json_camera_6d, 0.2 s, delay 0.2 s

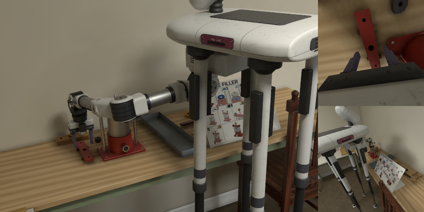R -358 176 1824, 5 93 37, 92 -20 35, 67. Base. Camera 894, -5 -92 -38
{"arm": {"position": [-0.358, 0.176, 1.824], "rotation": [-0.399, -0.323, 0.858, 0.915, -0.196, 0.352], "gripper": 0.067}, "base": [0.000, 0.000, 0.000]}

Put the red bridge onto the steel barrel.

{"arm": {"position": [-0.357, 0.184, 1.827], "rotation": [-0.400, -0.323, 0.857, 0.915, -0.195, 0.353], "gripper": 0.067}, "base": [0.000, 0.000, 0.000]}
